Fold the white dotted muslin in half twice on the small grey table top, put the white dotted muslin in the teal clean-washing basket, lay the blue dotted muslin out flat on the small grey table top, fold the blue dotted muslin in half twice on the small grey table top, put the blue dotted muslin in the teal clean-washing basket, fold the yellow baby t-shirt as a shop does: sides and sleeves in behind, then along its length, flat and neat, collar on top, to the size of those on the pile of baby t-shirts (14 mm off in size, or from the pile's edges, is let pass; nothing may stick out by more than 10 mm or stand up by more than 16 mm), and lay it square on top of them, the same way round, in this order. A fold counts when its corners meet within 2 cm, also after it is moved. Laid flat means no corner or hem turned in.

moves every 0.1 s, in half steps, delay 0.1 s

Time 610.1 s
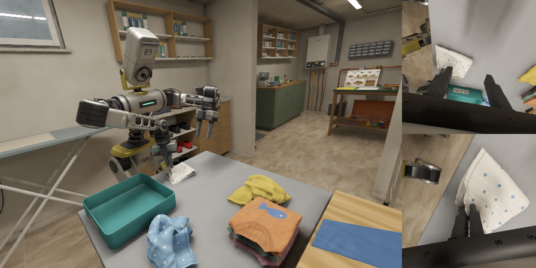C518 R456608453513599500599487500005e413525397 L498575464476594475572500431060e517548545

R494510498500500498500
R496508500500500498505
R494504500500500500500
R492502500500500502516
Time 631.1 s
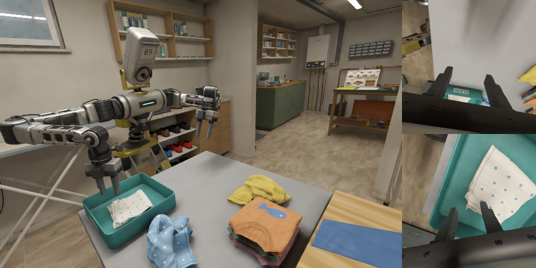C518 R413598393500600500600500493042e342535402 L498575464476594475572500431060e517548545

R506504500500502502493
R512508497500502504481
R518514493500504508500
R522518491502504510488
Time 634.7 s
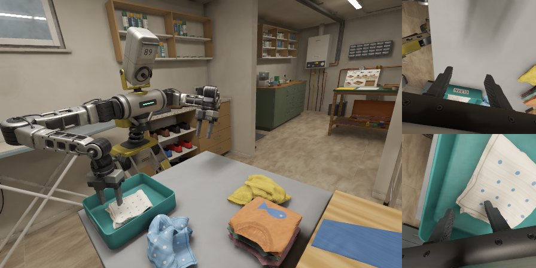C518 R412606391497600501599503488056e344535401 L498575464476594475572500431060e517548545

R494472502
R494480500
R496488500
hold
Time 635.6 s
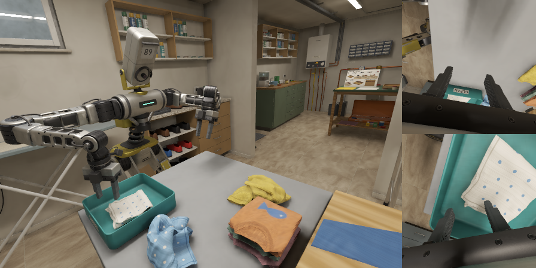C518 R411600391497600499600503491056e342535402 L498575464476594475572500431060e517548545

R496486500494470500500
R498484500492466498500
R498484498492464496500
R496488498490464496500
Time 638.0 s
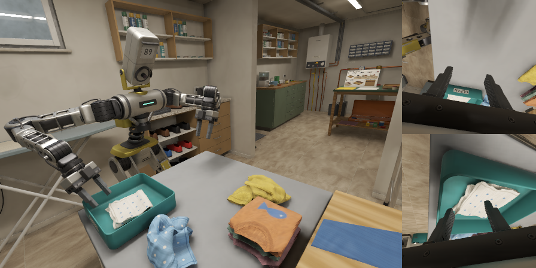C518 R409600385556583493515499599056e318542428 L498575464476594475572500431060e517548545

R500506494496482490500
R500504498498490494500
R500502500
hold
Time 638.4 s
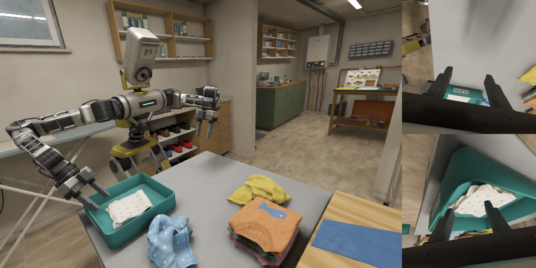C518 R409601384562578498504500600056e318544428 L498575464476594475572500431060e517548545

hold
R506498500500500506500
R512494499500500510500
R516494501501500512500
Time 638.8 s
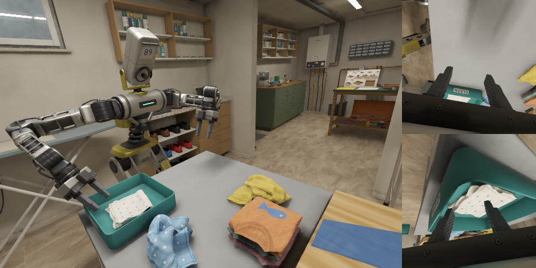C518 R410601384560580498504500600056e320542426 L498575464476594475572500431060e517548545

R512494499501500512500
R508496500
hold
hold
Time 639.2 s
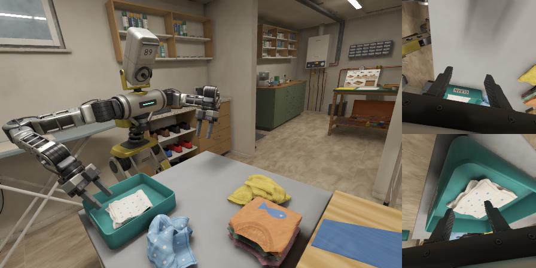C518 R412599384555584498504500600056e322541422 L498575464476594475572500431060e517548545

R498500502500506504500
R496500504502512510496
R496502506507518514500
R496502504509524516497
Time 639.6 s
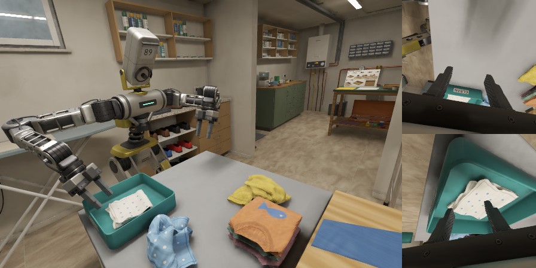C518 R412600385549587496512498599052e322540421 L498575464476594475572500431060e517548545

R496502506509526518500
R494500506507526518500
R494500506509528518500
R494502506509528518495
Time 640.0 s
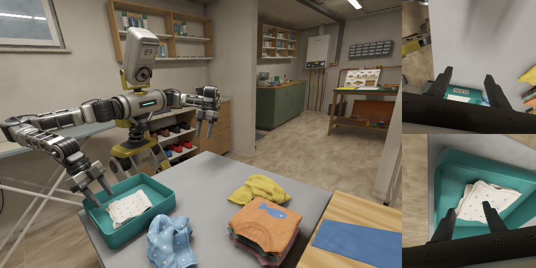C518 R411600386538592493529495596050e325538418 L498575464476594475572500431060e517548545

R494502506509528520500
R494502506509528520500
R494502506509528520500
R496502506509528518496
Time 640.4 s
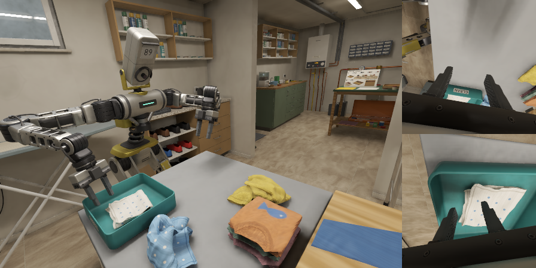C518 R410600388523597493549494587045e329536413 L498575464476594475572500431060e517548545

R496504506509528518500
R494504506509528520497
R494506506509528520500
R494508508509526518500
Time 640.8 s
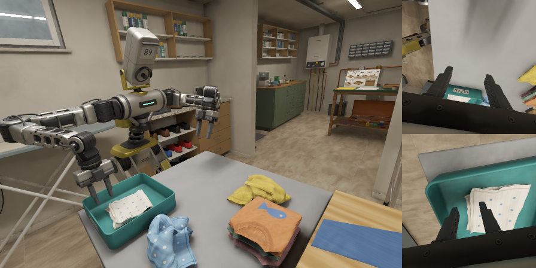C518 R408601389508600496567497574038e335536407 L498575464476594475572500431060e517548545

R496520506507518512500
R498532502504510508500
R498538500
R498536500
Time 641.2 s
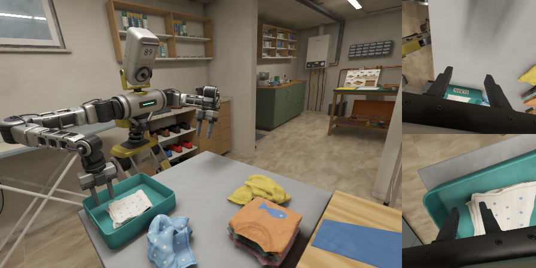C518 R408606390500600500576500565038e339535404 L498575464476594475572500431060e517548545

R500530500
R502524500498500498494
R502514502
R502504504500500500495
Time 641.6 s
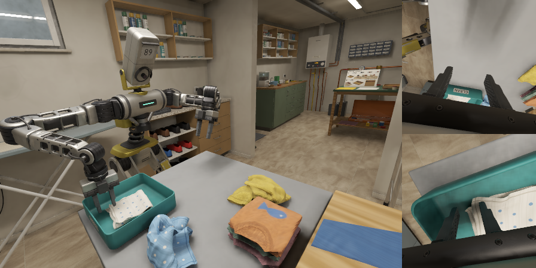C518 R408612390500600500576500565032e340536403 L498575464476594475572500431060e517548545

R504500506
R504500504
R504500502
hold
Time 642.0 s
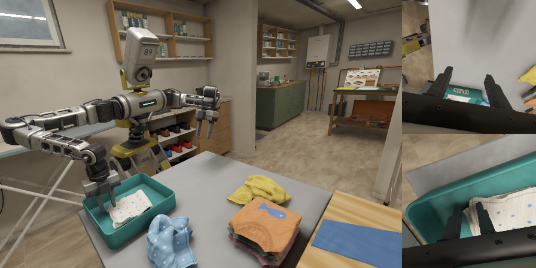C518 R409612391500600500576500565027e341536403 L498575464476594475572500431060e517548545

R500500500
hold
R500500500500500500490
R502500502500500500490
R504500504
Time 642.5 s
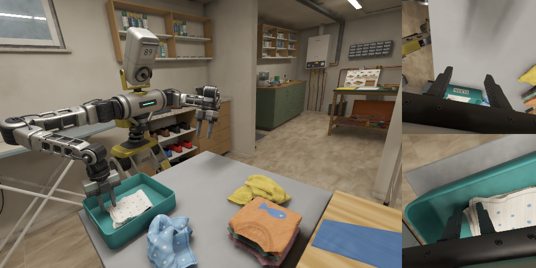C518 R409612391500600500576500565018e341536403 L498575464476594475572500431060e517548545

R504500504500500500497
R504502504500500500491
R506502504
R506500506500500500497
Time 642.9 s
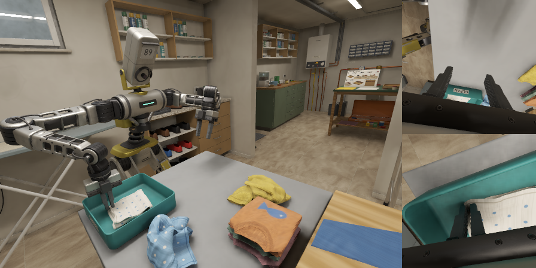C518 R410612392500600500576500565007e342536402 L498575464476594475572500431060e517548545

R504500504
R504502504500500500505
hold
hold
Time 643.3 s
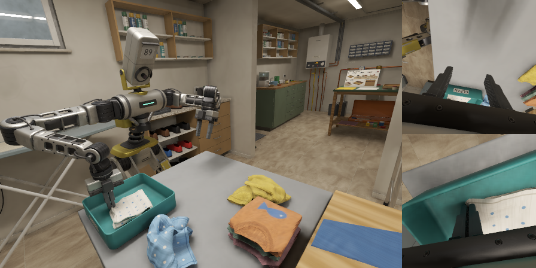C518 R411612393500600500576500565005e342536402 L498575464476594475572500431060e517548545

hold
R500500500500500500495
hold
hold
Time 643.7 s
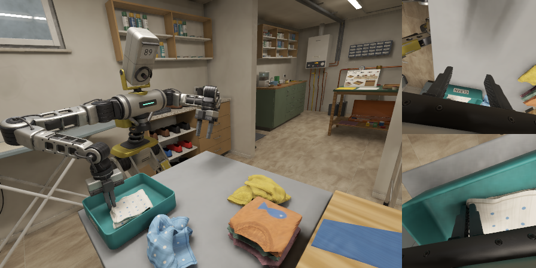C518 R411612393500600500576500565002e342536402 L498575464476594475572500431060e517548545

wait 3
R500498500
R500492500
R502486500
R504480500
R506476502
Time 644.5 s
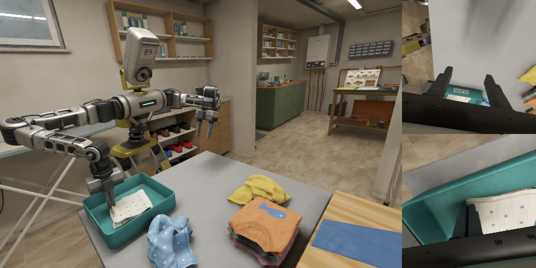C518 R411610393500600500576500565002e342536402 L498575464476594475572500431060e517548545

R510476504
R514478503
R516478503
R518480505
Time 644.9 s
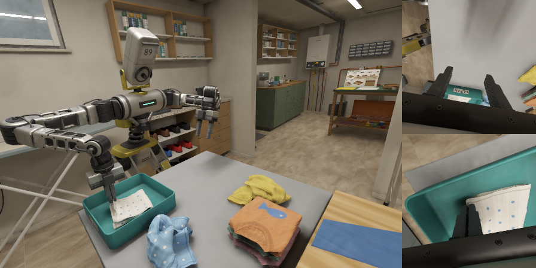C518 R413605393500600500576500565002e343535401 L498575464476594475572500431060e517548545

R522484507
R522486505
R520486505
R518488505
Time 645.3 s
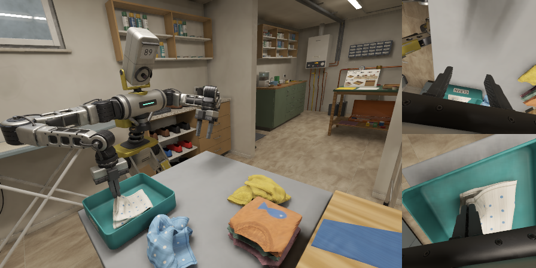C518 R418601394500600500576500565002e347535399 L498575464476594475572500431060e517548545

R516492503
R512496501
hold
hold
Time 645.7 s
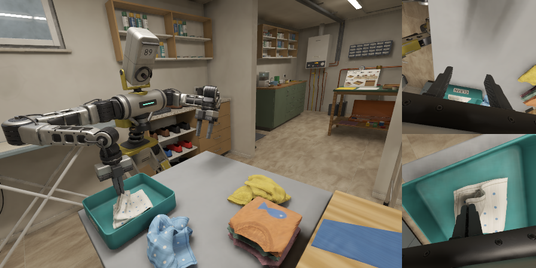C518 R421600395500600500576500565002e349535398 L498575464476594475572500431060e517548545

hold
R502494504
R506488510
R513484513
R515480517
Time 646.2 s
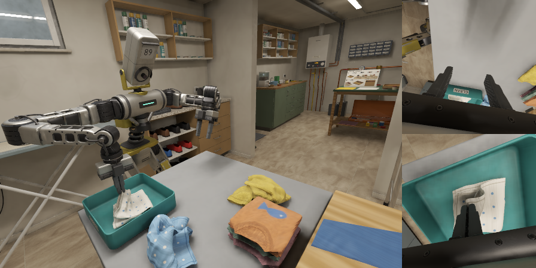C518 R422598396500600500576500565002e350535397 L498575464476594475572500431060e517548545

R515478519e516492493
R517478519e518488493 Le500498502
R517480521
R517480523
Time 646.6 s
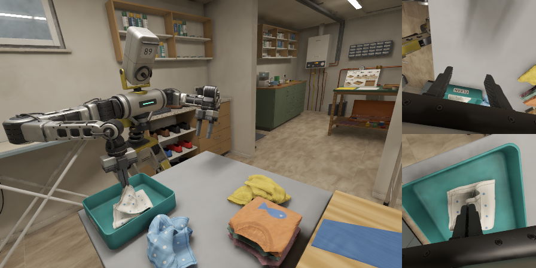C518 R425593400500600500576500565002e354533396 L498575464476594475572500431060e517548545

R519482525
R519484525
R519486525
R517486525
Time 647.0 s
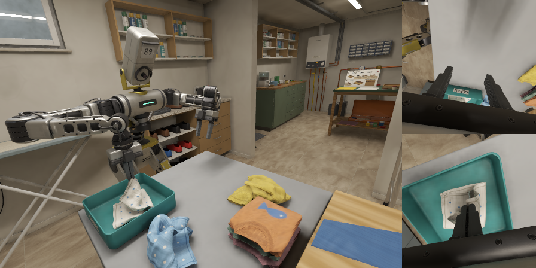C518 R429590406500600500576500565002e359532394 L498575464476594475572500431060e517548545

R511490522
R503498514
R492508500
R483516489
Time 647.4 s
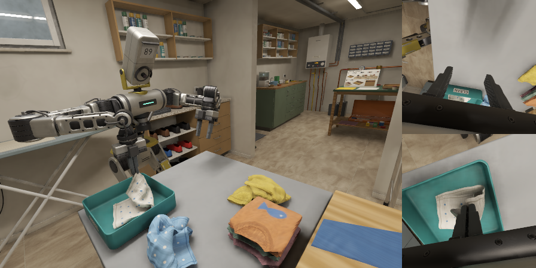C518 R431588409500600500576500565002e360532393 L498575464476594475572500431060e517548545

R477522481
R477522481
R479522483
R481524483
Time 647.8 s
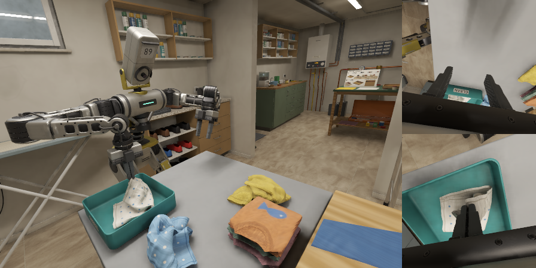C518 R427593406500600500576500565002e355533395 L498575464476594475572500431060e517548545

R481524483502500498500
R481526485504500496500
R481526487504500496500
R483526487504500494500
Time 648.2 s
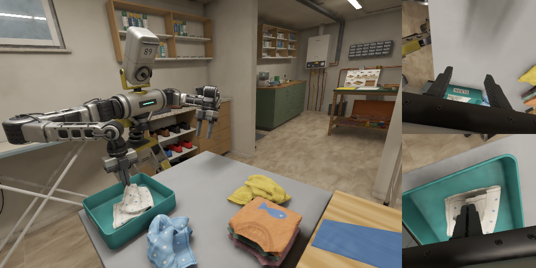C518 R423598403502600502576497565002e349534398 L498575464476594475572500431060e517548545

R485526487506500494500
R485528487506500494500
R485528489506500494500
R485528489506500494500
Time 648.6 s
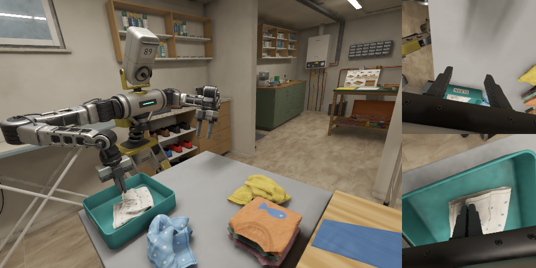C518 R419604400506600506575491565002e344535400 L498575464476594475572500431060e517548545

R485526489506500494500
R488526491506500492500
R492522492506500494500
R494516494504500496500
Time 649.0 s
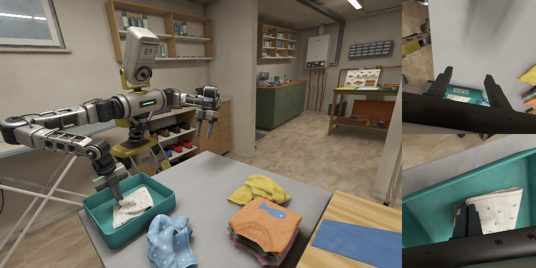C518 R416610398512599510575485565002e341535402 L498575464476594475572500431060e517548545

hold
R498502500
hold
hold
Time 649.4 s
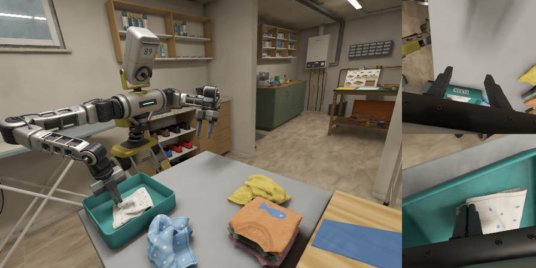C518 R416611397513599511574483565002e341535403 L498575464476594475572500431060e517548545

R500500498498500504510
R498500498494500506513
R498498496490500508500
R496498494490500510510
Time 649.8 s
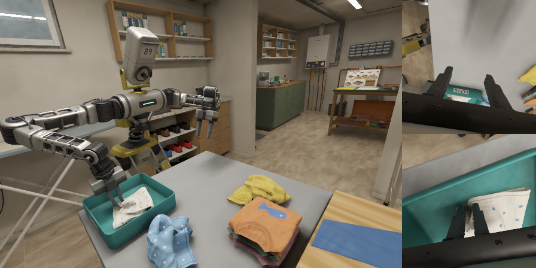C518 R415611397509599507575489565015e342535402 L498575464476594475572500431060e517548545

R494496492490500510500
R490496490492500510511
R490494492494500508500
R492492492494500506509
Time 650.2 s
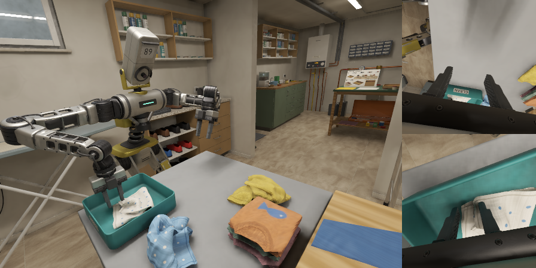C518 R413610395501600501575499566045e344535401 L498575464476594475572500431060e517548545

R494482494
R496472494498500500508
R498466494500500500500
R502462494500500500506
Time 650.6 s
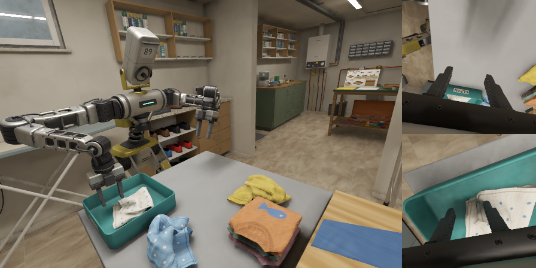C518 R412605394500600500575500566053e342535402 L498575464476594475572500431060e517548545

R508462494
R514462493500500500505
R518464491
R520466491502500500504
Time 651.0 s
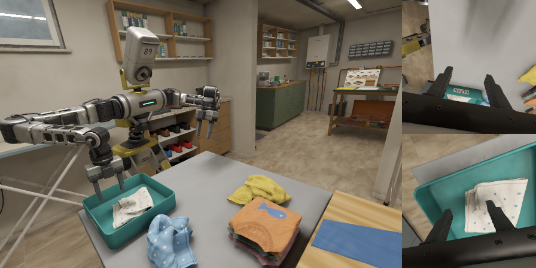C518 R415597392500600500575500566064e343534401 L498575464476594475572500431060e517548545

R520466491
R518468493
R514474495
R512482495
